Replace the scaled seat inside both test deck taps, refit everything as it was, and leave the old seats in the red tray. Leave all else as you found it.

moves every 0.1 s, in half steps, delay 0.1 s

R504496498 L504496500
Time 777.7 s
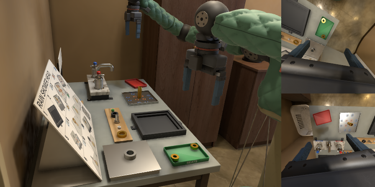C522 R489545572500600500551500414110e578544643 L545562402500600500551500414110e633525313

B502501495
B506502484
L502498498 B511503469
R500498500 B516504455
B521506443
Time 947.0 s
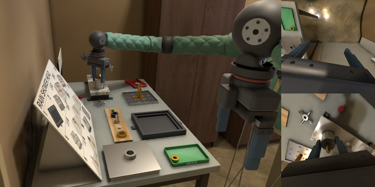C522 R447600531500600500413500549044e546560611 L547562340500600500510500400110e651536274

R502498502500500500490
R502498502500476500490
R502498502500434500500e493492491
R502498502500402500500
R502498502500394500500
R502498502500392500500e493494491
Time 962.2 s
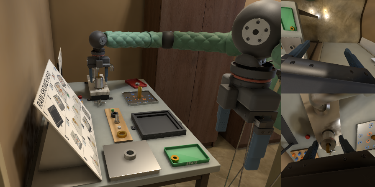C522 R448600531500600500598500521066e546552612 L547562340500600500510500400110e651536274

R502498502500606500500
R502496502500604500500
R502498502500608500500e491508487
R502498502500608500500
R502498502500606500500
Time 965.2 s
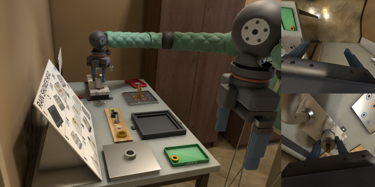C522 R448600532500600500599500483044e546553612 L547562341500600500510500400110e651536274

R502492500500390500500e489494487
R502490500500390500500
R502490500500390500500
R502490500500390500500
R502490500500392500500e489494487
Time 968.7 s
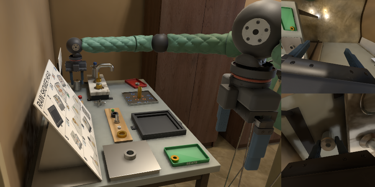C522 R413614551500600500596500526044e533554593 L547562340500600500510500400110e651536274

hold
hold
R504500502500500500516
hold
hold
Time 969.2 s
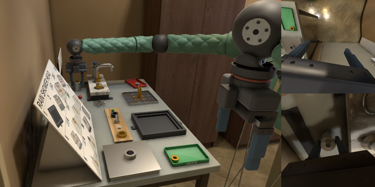C522 R413615551500600500596500526056e534555593 L547562340500600500510500400110e651536274

R502498502
R502490502
R502478502
R502458502
R504438502
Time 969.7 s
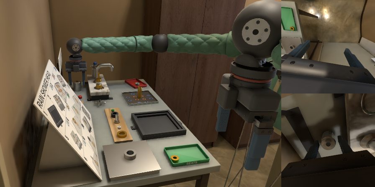C522 R413612551500600500596500527060e534555593 L547562340500600500510500400110e651536274

R506420498498492500484
R512410495500482500500e493464489
R523406489500474500500e498460498
R537406482500470500500e502460506
R550410475500470500500
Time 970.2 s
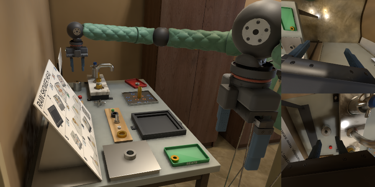C522 R416590549500600500591500541044e534546596 L547562340500600500510500400110e651536274

R560422468498470500500
R564446466498472498500
R567464464500472498500
R567484462500470500500
R567502462500470500500
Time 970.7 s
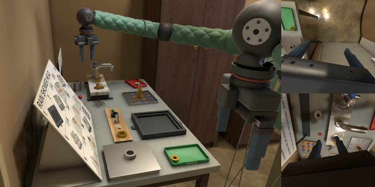C522 R433574540499600501576500564044e540539605 L547562340500600500510500400110e651536274

R562518468498472498500e507510513
R552530473498472498500
R537542480500470500500
R525552488500470500500
R515556493498478498500
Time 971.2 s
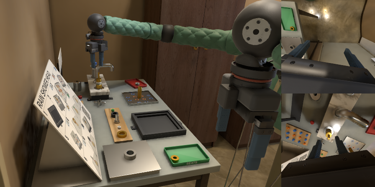C522 R446582532499600501555500583044e544542611 L547562340500600500510500400110e651536274

R506558498498490498500
R504556502
R504550502
R502538502
R502524502
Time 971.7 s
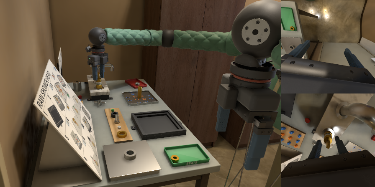C522 R448597532501600500549500587044e545550612 L547562340500600500510500400110e651536274

R502512502
hold
hold
hold
R502498502500500500460
R502498502500500500460e491494489
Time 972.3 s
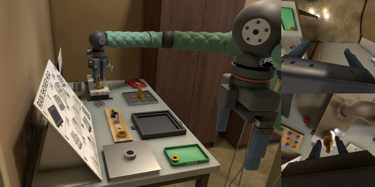C522 R448600532500600500549500587044e546552612 L547562340500600500510500400110e651536274

R502498502500500502460e491496489
R502496502500500502462
hold
hold
R502492502
R502482502
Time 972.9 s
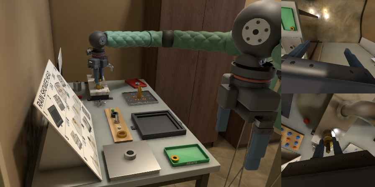C522 R447600532500600500549500587026e546551612 L547562340500600500510500400110e651536274

R502466502
R504450500
R504448500
R502464502
R500480502
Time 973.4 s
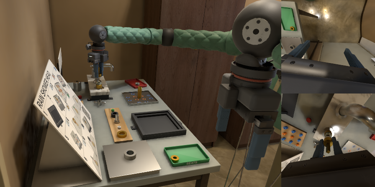C522 R448592531500600500549500587026e545548612 L548561340500600500510500400110e651536274

R500492502
R502496502
hold
R504496502
R500496504
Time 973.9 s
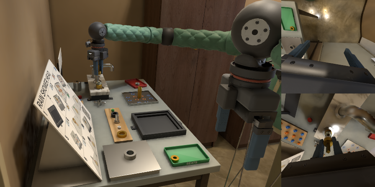C522 R447590531500600500549500587026e545547612 L547562340500600500510500400110e651536274

R492496505
R480498507
R465502510
R453506513
R443512516e471500458
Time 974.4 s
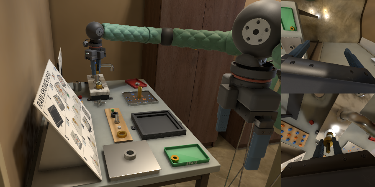C522 R443590532500600500549500587026e543547609 L547562340500600500510500400110e651536274

R439520518
R437528518
R443544516
R453560515
R465570512
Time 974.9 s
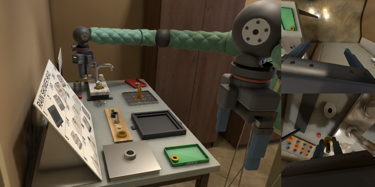C522 R426598536500600500549500587026e536549599 L547562340500600500510500400110e651536274

R479574509e480532463
R490566505
R498550504
R502532502
R502518500
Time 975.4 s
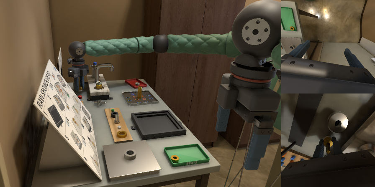C522 R420616538500600500549500587026e534556594 L547562340500600500510500400110e651536274

R502510500
hold
hold
R502500502500500500518
hold
hold
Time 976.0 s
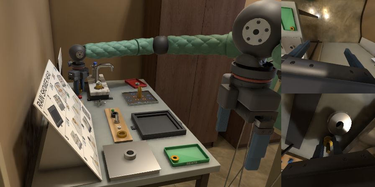C522 R420619538500600500549500587026e534558594 L547562340500600500510500400110e651536274

hold
hold
hold
R504488500
R502478500
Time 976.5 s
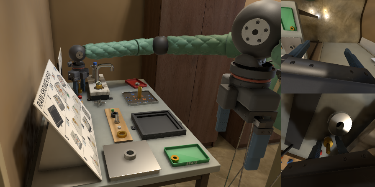C522 R420620538500600500549500587044e534558594 L547562340500600500510500400110e651536274

R502466502
R502458502
R502452502
R502448502e491478485
R508444501500496500497
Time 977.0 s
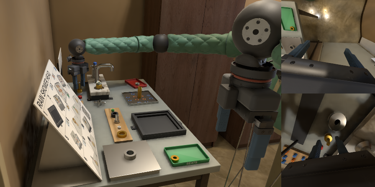C522 R420611538500600500549500587044e534554594 L547562340500600500510500400110e651536274

R518444499500492500500
R532450496500488500500
R551456491498486500500
R567470486498486498500
R581480485500486498500e524496536
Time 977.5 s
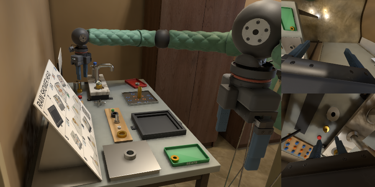C522 R426597536499600500542500591041e537549600 L547562340500600500510500400110e651536274

R581492483500486500500
R573502485500486500500
R555512488498488498500
R535520492498488498500
R516522497500490500500
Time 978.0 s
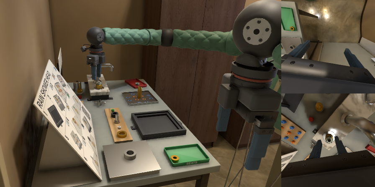C522 R446596532500600500530500595041e545549611 L547562340500600500510500400110e651536274

R508524501500494500500
R504522502
R504518502
R504510502
R502502502
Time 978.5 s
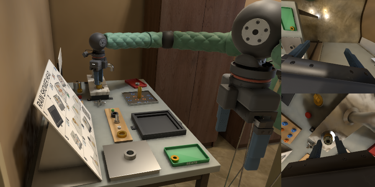C522 R448603532500600500525500597041e546552612 L547562340500600500510500400110e651536274

hold
hold
R502498502500500500460
hold
hold
hold
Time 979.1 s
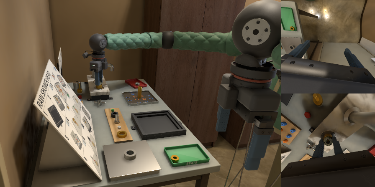C522 R448603532500600500525500597027e546552612 L547562340500600500510500400110e651536274

R502496502
R502484502
R502470502
R502452502e493480491
R504446502
R509438509
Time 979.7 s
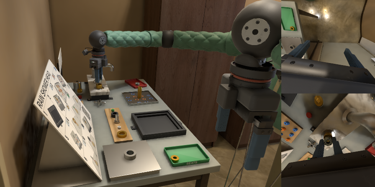C522 R448598532500600500525500597026e546550613 L547562340500600500510500400110e651536274

R517436521
R528434538
R541438553
R552444566
R559454576e549482551
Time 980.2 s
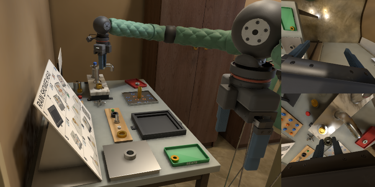C522 R453581539500600500525500597026e551544619 L547562340500600500510500400110e651536274

R563470580
R563482580
R561500578
R563516580
R563530578
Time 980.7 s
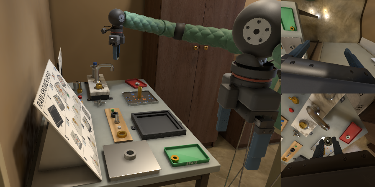C522 R469575560499600500525500597026e569541636 L547562340500600500510500400110e651536274

R561538578
R561544578e573504543
R561546576
R554556568
R543566553
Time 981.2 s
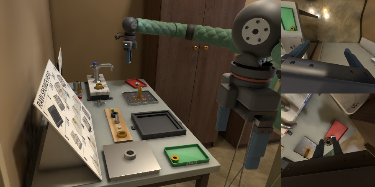C522 R486586582500600500525500597026e592543651 L547562341500600500510500400110e650536274

R528572534
R517574519
R509568509
R504558502
R502542500
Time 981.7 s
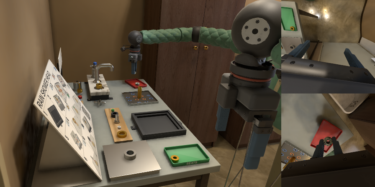C522 R493606591500600500525500597026e602547655 L547562341500600500510500400110e650536274

R502530498
R502512498
hold
hold
hold
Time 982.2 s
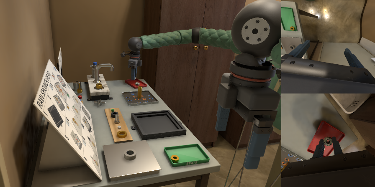C522 R493614591500600500525500597026e602549655 L547561341500600500510500400110e650536274

hold
R500496498
hold
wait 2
R502504498
R502512498
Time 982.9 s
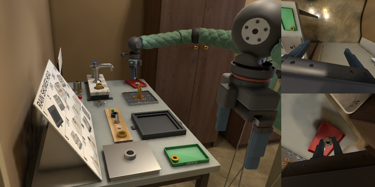C522 R492614591500600500525500597026e602549655 L547562341500600500510500400110e650536274

R502518500
R502522500
R502516500
R502508500e488498495
hold
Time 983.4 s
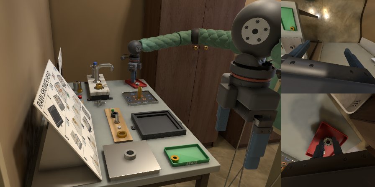C522 R492619591500600500525500597026e601550654 L547562341500600500510500400110e650536274

hold
hold
hold
R502498500500500500512
hold
hold
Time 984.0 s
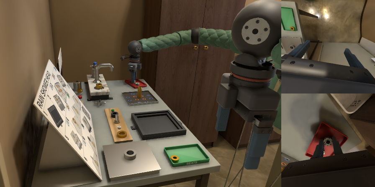C522 R492620591500600500525500597032e601549654 L547562341500600500510500400110e650536274

hold
R502494500
R502484500
R502470498
R502458498
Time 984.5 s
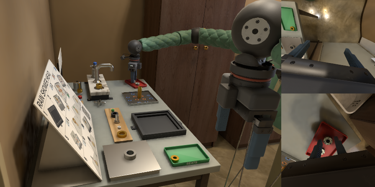C522 R492618591500600500525500597038e601549655 L547561341500600500510500400110e650536274

R502448500
R502438500
R502434498
R505436488500496500500
R506438474500494500500
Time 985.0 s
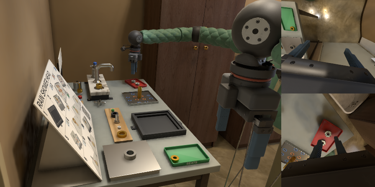C522 R493603591500600500525500597038e602547655 L547561341500600500510500400110e650536274

R509442453500492500500
R515446433500492500500
R520450409500492500500e453490481
R526456387500490500500
R526460379500492500500
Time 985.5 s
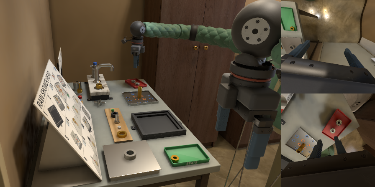C522 R496588572499600500517500599038e596544652 L547562341500600500510500400110e650536274

R527466373500492498500
R527470373500492498500e415496452
R527474371498492500500e415492448
R529476370498492500500
R529478374500492500500
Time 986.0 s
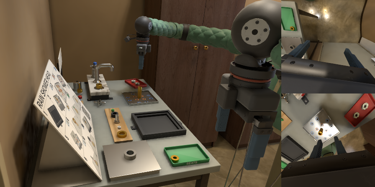C522 R504580537500600500509500600038e577543642 L547562341500600500510500400110e650537274

R527482373500492500500
R527486371498492500500e411498424
R529492372498490500500e410496412
R526494375498492500500e414498406
R527498373498492500500e415506398
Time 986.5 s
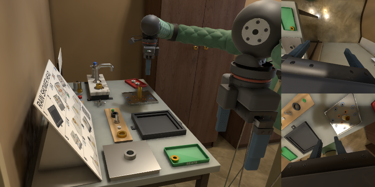C522 R511577505500600501502499600038e553541622 L547562340500600500510500400110e650536274

R526500375498492500500e421502396
R528506376500492500500
R526504375500492500500
R529510374498492500500
R529516372498492500500e442508376
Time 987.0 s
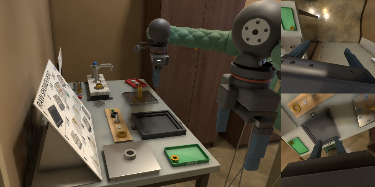C522 R518578469500600501494499600038e532542593 L547562340500600500510500400110e650537274

R527518373498492500500
R526520375498492502500
R528526376500490502500
R529528374500490500500
R524532381498492500500e480520378
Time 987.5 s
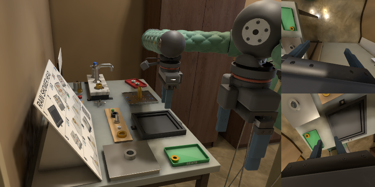C522 R526585429500600501485499599038e520544558 L547562340500600500510500400110e650536274

R523536393498492500500e487518389 Le490504501
R520542409498492502500
R515546431498492502500
R511548457498492500500
R508554476498492500500
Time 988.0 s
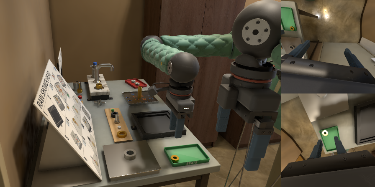C522 R532597404500600501477500597038e517549530 L547562340500600500510500400110e650536274

R503556490
R502556498
R502542502
R502528502
R502512502
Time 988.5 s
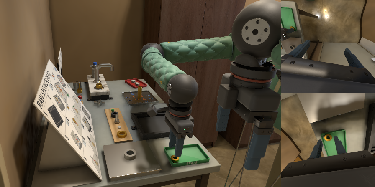C522 R532611401500600500475500597038e518558527 L547562340500600500510500400110e650536274

hold
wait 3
R502498504
hold
R502498504
hold
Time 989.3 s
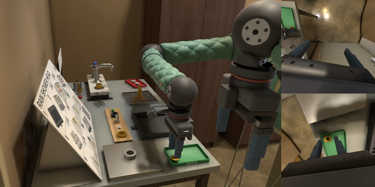C522 R532613402500600500475500597038e518559527 L547562340500600500510500400110e650536274

R502496502
hold
R504502502
R506510502
R506514502
R504516502
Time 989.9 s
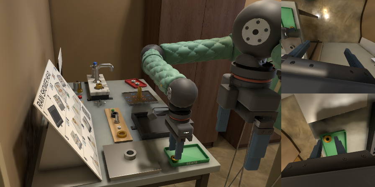C522 R533615402500600500475500597038e518560528 L547562340500600500510500400110e650536274

R502514502
R502510502
R502504502
R502500504
R499498508e500498498
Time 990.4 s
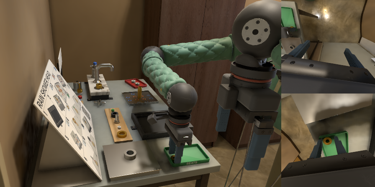C522 R533618402500600500475500597039e518562528 L547562340500600500510500400110e650536274

R499498514
R499498514
R499500514
R499500510
hold
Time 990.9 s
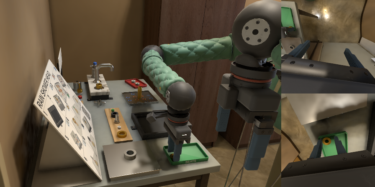C522 R532618405500600499475501597039e518561530 L547562340500600500510500400110e650536274

hold
hold
R502500504502500500487
hold
R502502502
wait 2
R502498502
